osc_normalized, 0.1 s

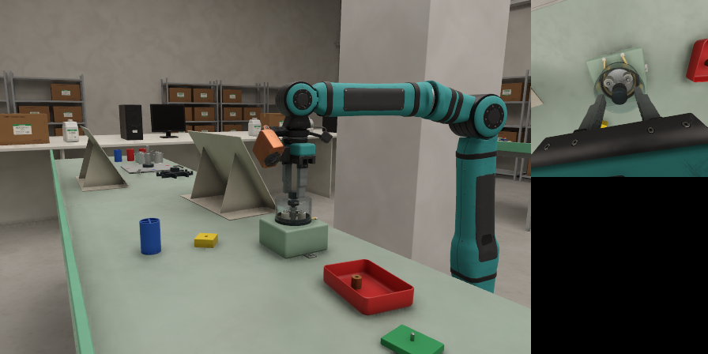R 649 -64 1049, 1 0 -100, -12 99 0, 50. Camera 1079 773 1248, -38 -91 -17, -92 39 0

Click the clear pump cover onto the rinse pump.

[-0.002, -0.005, 0.013, 0.000, 0.000, 0.000, 0.08]
